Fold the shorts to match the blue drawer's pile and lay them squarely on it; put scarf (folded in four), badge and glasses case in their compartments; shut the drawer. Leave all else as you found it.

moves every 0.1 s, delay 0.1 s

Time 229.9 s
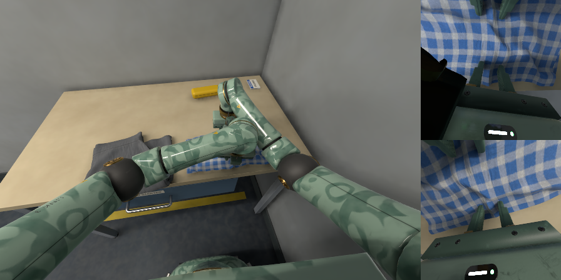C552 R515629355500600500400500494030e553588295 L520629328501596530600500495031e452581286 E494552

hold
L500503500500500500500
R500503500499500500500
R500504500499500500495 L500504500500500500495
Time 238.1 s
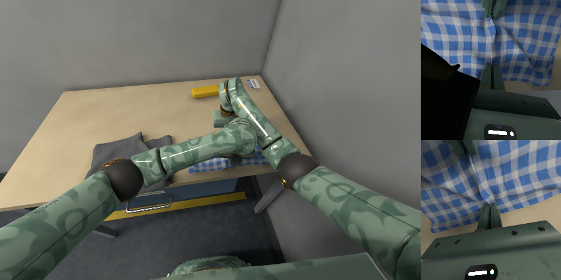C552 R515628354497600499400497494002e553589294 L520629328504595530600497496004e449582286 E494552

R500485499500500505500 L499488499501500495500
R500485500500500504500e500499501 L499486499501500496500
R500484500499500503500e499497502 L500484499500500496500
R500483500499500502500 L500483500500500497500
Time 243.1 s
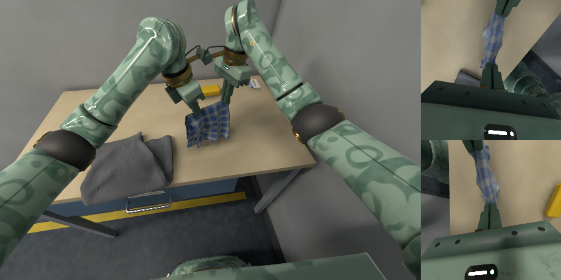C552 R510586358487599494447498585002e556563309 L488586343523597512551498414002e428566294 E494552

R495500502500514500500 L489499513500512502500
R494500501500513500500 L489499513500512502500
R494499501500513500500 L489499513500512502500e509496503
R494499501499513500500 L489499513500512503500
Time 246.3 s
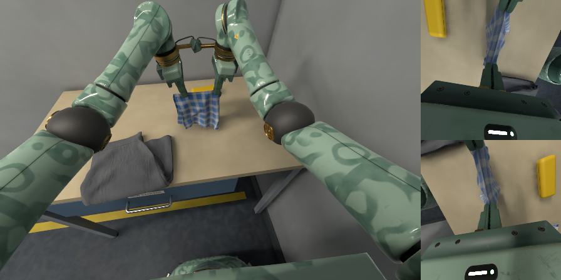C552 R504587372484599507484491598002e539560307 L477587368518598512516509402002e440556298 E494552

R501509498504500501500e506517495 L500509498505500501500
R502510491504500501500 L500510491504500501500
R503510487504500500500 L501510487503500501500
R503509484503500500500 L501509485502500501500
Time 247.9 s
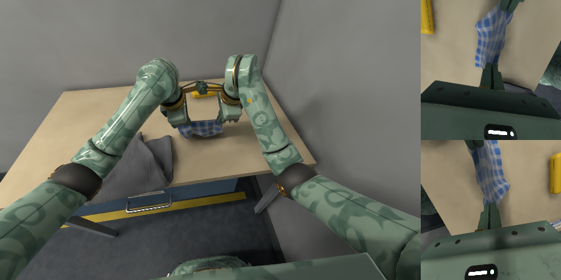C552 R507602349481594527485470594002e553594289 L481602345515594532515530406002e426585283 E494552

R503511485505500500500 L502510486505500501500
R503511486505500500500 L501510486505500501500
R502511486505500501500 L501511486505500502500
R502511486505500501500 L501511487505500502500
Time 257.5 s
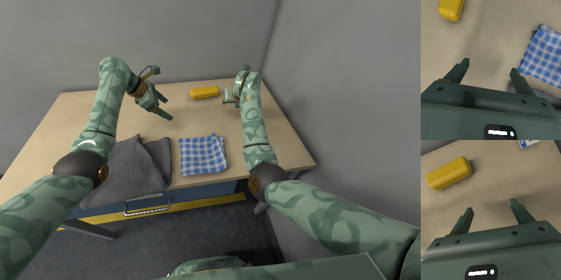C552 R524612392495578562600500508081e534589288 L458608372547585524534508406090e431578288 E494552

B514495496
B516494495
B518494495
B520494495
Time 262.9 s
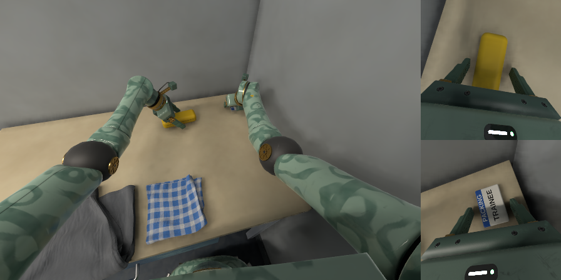C552 R527628406491577564599500515081e539578299 L467626377547585524534508406087e438573292 E494552

R500499500
hold
hold
hold
R500499499500500500494 L500499499500500500494
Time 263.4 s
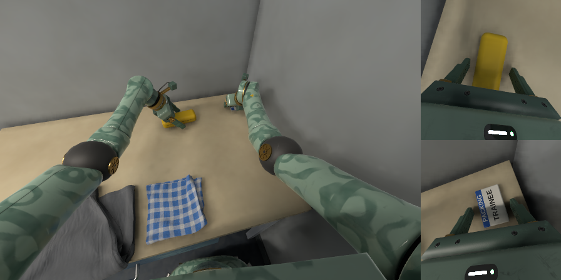C552 R527628406491577564599500515081e539577299 L467626377547585524534508406087e438573292 E494552

hold
R500500500500500500494 L500500500500500500494
L500500500
R501499500500500500494 L500499500500500500494
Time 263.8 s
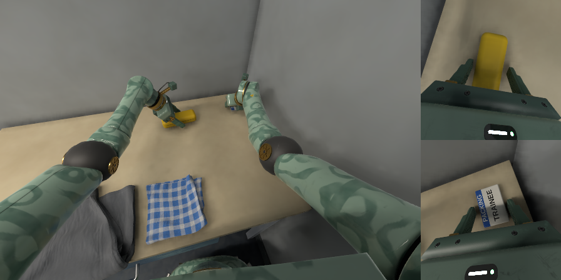C552 R527628406491577564599500515070e540577299 L467626377547585524534508406075e438573292 E494552

hold
R500499499500500500494 L500499499500500500494
hold
R500500499501500500494 L500500499500500500494
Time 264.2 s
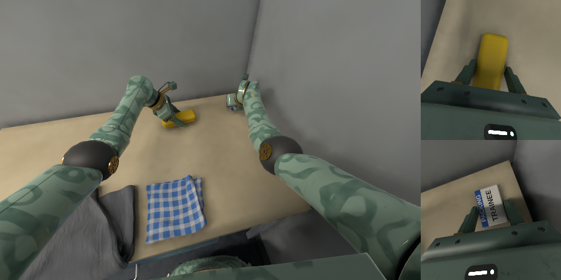C552 R527628406491577563599500515058e540577299 L467626377547585524534508406063e438573292 E494552

hold
R500500499500500500494 L500499500500500500494
hold
R500500500500500500494 L500500500500500500494
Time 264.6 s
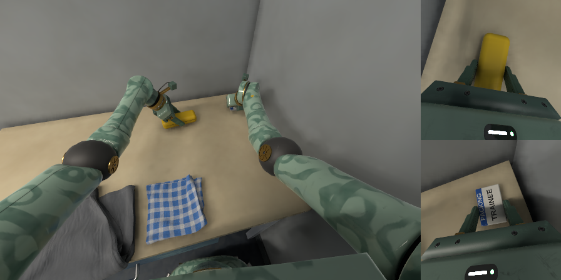C552 R527628406491576564599500515054e539578299 L467625377547585524534507406057e438573292 E494552

hold
hold
hold
R500496499 L500496499
R500491499 L500491498
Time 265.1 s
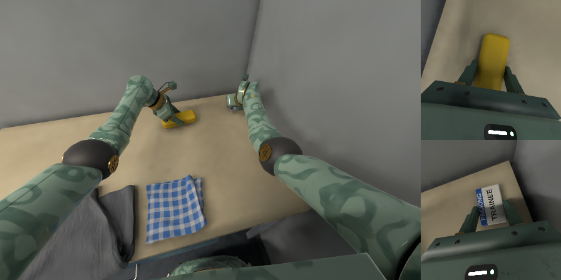C552 R527627406491576564599500515054e539578299 L467625377547585524534507406057e438573292 E494552

R499486497 L501485497501500500500
R499485493 L501482495501500500504
R500485491 L501481494
R501486490 L502482492
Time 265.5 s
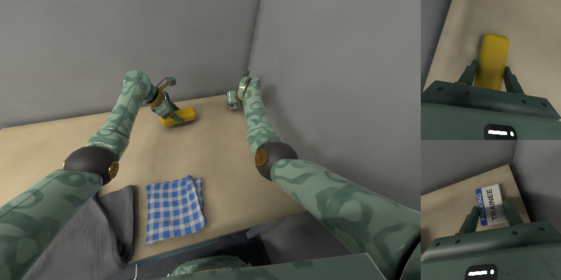C552 R527622404491576564599500515054e537581296 L467618375546585525534508406056e437577290 E494552

R500486489 L503482492
R500487488 L502483491
R500487488 L502483491
R500487488 L502484491
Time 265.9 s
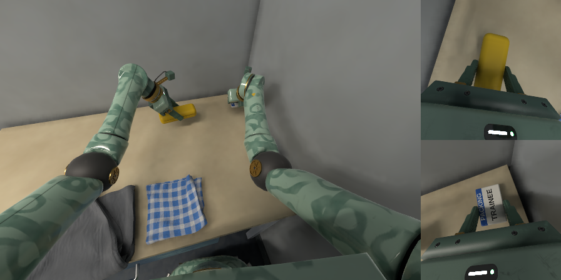C552 R527616399491576564599500515054e534584292 L468611372546585525534508406056e436580288 E494552

R500489490 L502486493
R501492493 L501489495
R500496496 L501493497
hold
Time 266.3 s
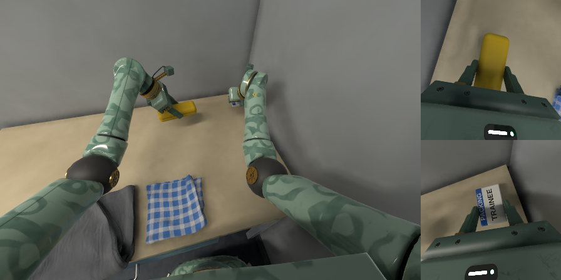C552 R527613396491576564599500515054e532586290 L469607370546585524534508406056e436581287 E494552

hold
hold
B497500500
B490499500
B479497500
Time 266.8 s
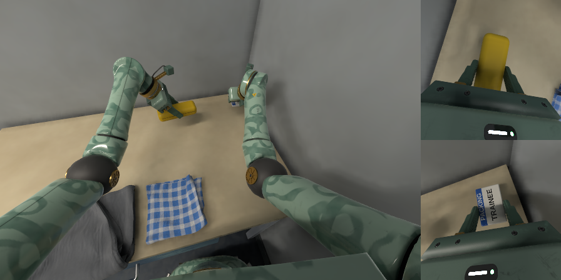C552 R527613395491576564599500515054e532586288 L469607369546585524534508406056e437581286 E494552

R501497497 B467495500
B457494500
B448492500
B442491501
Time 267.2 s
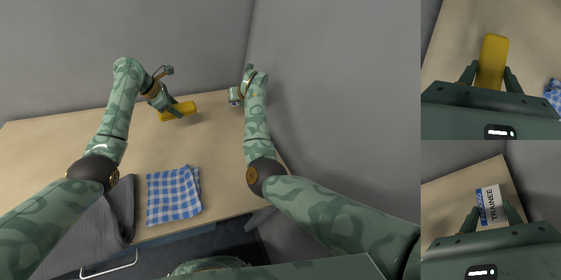C552 R527613396491576564599500515054e533586287 L469607370546585524534508406056e437581284 E494552

B436491501
B434491500
B434491500
B435491500
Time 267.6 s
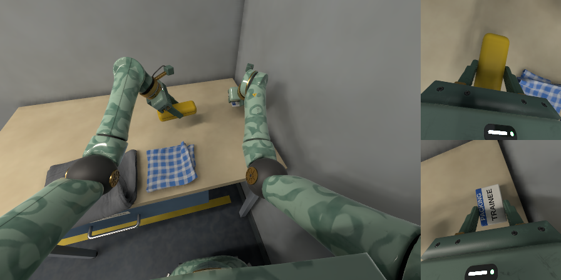C552 R527613396491576564599500515054e533586286 L469607370547585524534508406056e437581284 E494552

B440492500
B446492501
B454493501
B462495500
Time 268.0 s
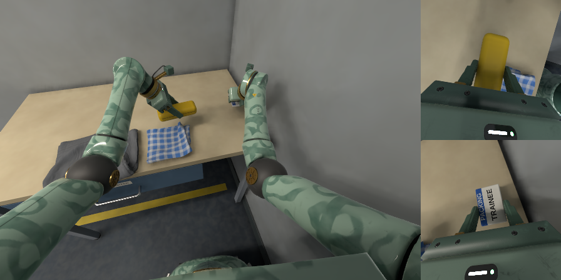C552 R527612396491576564599500515054e533586288 L469607370546585525534508406056e437581286 E494552

B472496500
B484498500
hold
hold
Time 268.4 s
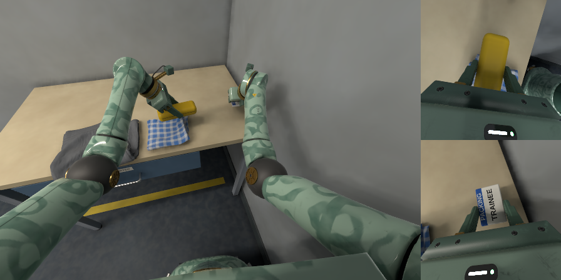C551 R527612396491576564599500515054e532586290 L469606370546585525534509406056e436581288 E494552

hold
hold
hold
hold
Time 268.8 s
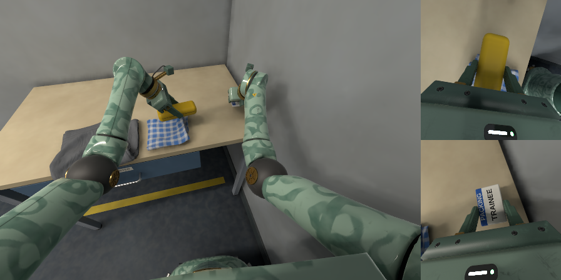C552 R527612396491576564599500515054e532586290 L469607370546585524534508406056e436581287 E494552

hold
R501500495 L505500499
R502501490500499500500e505510493 L511502499500501500500
R503502486500498500500e509515490 L516504499500502500500
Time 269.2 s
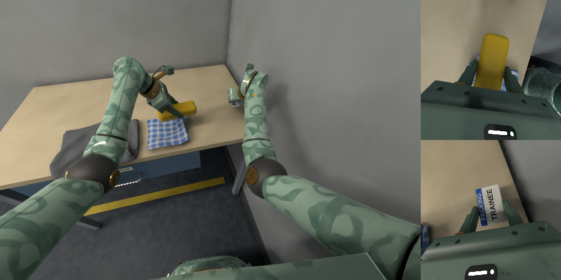C552 R528613394490576564599500515054e533588288 L470607370547585524534508406056e437581287 E494552

R505504483500497500500e508516488 L520504499500503500500
R505504482500497500500 L522505499500503500500
R504504482500497500500 L522505499501503500500
R504504481500498500500e507515486 L521505499501503500500
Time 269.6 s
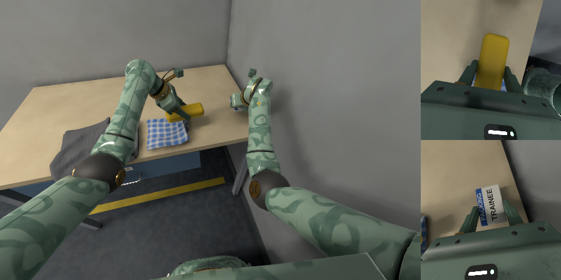C552 R529614388488576564598500519054e535594282 L479610370547585522530508405056e442580288 E494552

R504504482500498500500e514516487 L521505499500502500500
R504505482500497500500e512514487 L521506500500502500500
R504505482500497500500e507512486 L521507500500503500500
R504506483500498500500 L520508499
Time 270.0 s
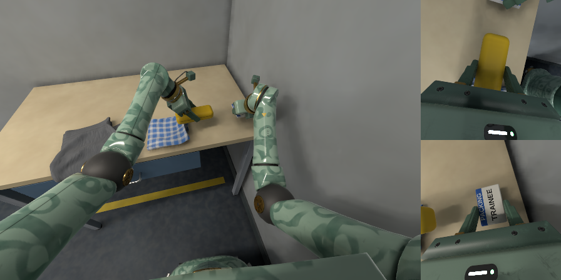C552 R531617380486576563597499522054e539601276 L488613370548585520526508404056e446578289 E494552

R504507484 L519509499
R504509484500499500500 L518511498
R503510485 L516512498
R503512488 L514514499
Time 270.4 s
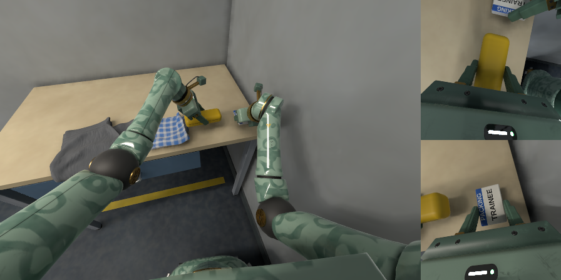C552 R533620373485576563597499524054e539604270 L496617369548585520525508404056e450577289 E494552

R503513491 L512515499
R502512494e505505492 L507514499
R500510497e508505495 L503511499
R500506499e506503498 L501506499
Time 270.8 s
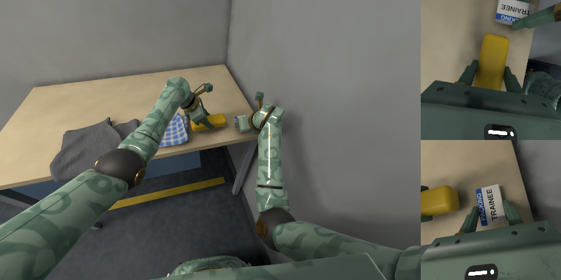C552 R534626370485576563597499524054e541607266 L500623369548585520525508404056e453576289 E494552

R500502499
hold
hold
R500500499 L499500500500501500500
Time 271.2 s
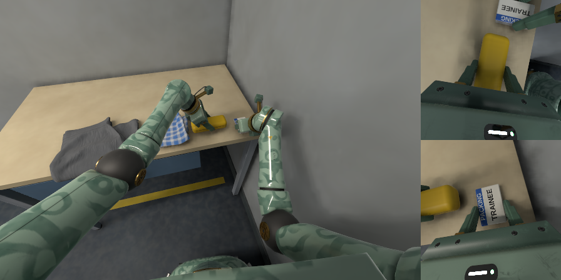C552 R534627370485576563597499524054e541607266 L500625369549585520525508404056e453577289 E494552

R500502499 L499501500
L500501500
L500501500
R500499500499500501500
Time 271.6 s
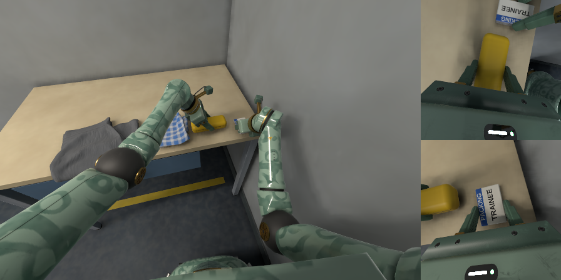C552 R534627370485576563597499524054e541607266 L500625370549585519525508403056e453576290 E494552

hold
R500500500500500500500
hold
hold
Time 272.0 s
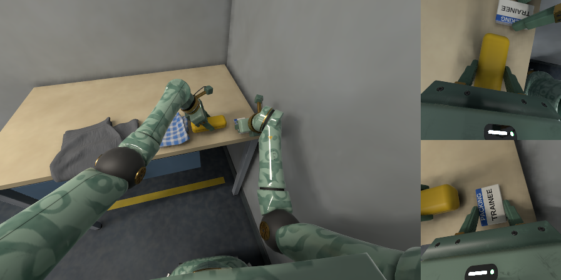C552 R534627370484576562597500524054e541607266 L500625370549585519525508403056e453576290 E494552

L500499500500500500500
hold
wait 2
R500499499500500500516 L500500499500500500524
hold
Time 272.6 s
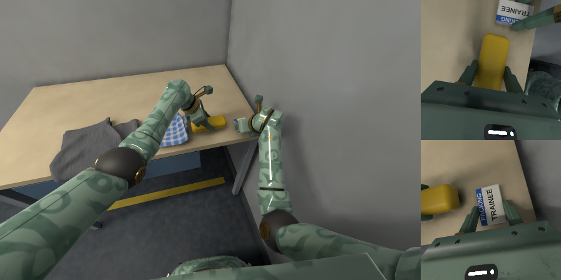C552 R534627370484577562597500524054e541607266 L500625369549585519524508403056e453576289 E494552

hold
L500499500
hold
hold
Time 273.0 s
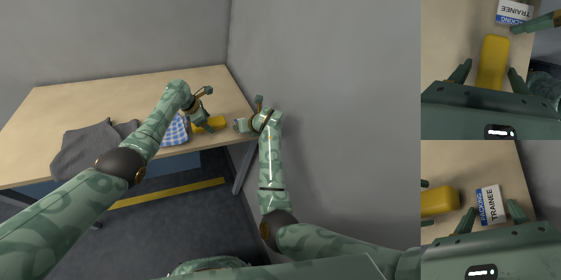C552 R534627369484577562597500524070e541607266 L500625369549585519525507403080e453575290 E494552

hold
R500495499 L498496499
R501491497 L495492498501500500500
R500486495 L491487496
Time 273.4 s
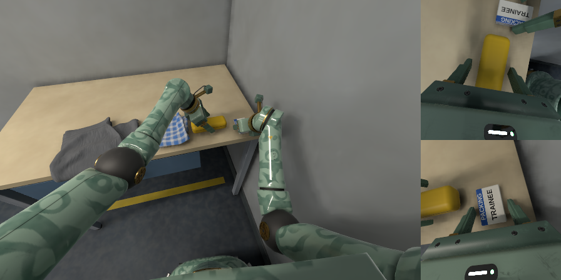C552 R534626369484577562597500524070e541607266 L499623369549585519525508403080e452577289 E494552

R499482493 L489483495
R498480493500498500500 L487481494
R496481492500496500500 L487481493
R494483491500495500500e508501502 L486483493
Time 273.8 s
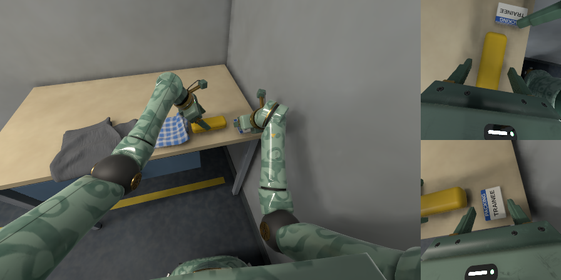C552 R533618366483576562596500527070e542607266 L494616367549585520525508403080e449581287 E494552

R491483490500494500500 L484485492500500500497
R490484490500493500500 L483488490
R489484489500493500500 L481489489
R489485488500492500500 L480490489
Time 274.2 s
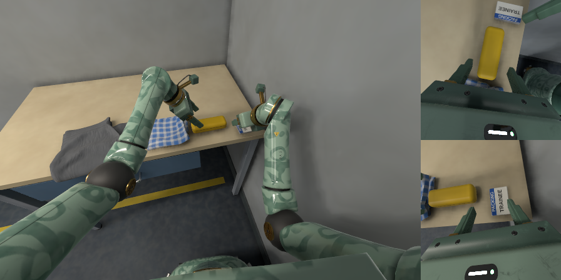C552 R529611362477576560593500536070e545607267 L487610363549585520525509404077e444585284 E494552

R487486488500491500500 L481490489500500500496
R486488487500490500500 L481491489
R486489486500490500500 L481490489
R486489486500490500500e511501503 L481490489
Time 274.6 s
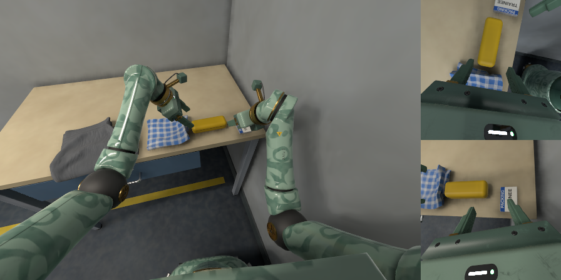C552 R524606356469576557587499548070e547608267 L478606358549585521525509404073e439588282 E494552

R486489486500490500500 L481490489499501500497
R489491488499491500500 L484492491
R490493491499493501500e499499502 L487494493
R494496494e495499500 L493496495500500500500
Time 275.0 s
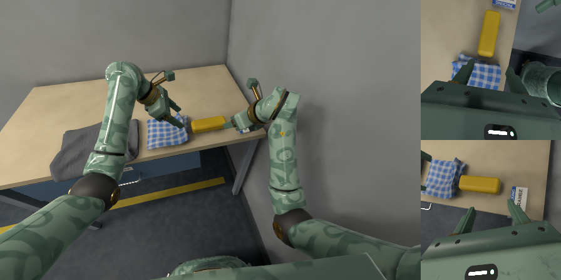C552 R518602351462577552581500559070e550607269 L471603355549585520524508403070e435589280 E494552

R498498497500499500500
hold
L500500500
hold
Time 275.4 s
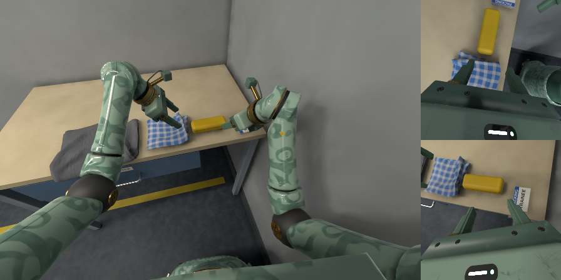C552 R518602350462577551580500560070e549607269 L471602354549585520524508403070e434590280 E494552

hold
B499502501
B495508506
B488517513
B482526519
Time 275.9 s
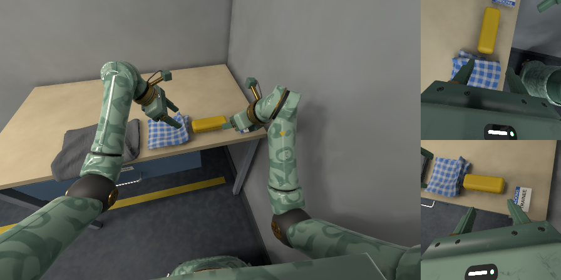C552 R518602350461577551580500560070e547607267 L470603354549585519524508403070e432590278 E494552

B477533524
B474536527
B475536527
B477533525
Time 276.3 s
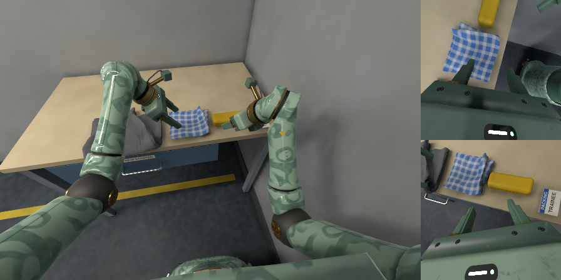C552 R518602350462577551580500560070e547607268 L471603354549585520524508403070e432590278 E494552

B481527520
B487518514
B494508506
hold
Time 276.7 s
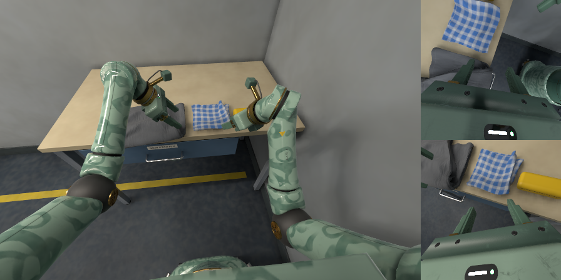C552 R518602351462577552580500560070e550607269 L471602354549585520524509403070e434590281 E494552

hold
hold
hold
hold
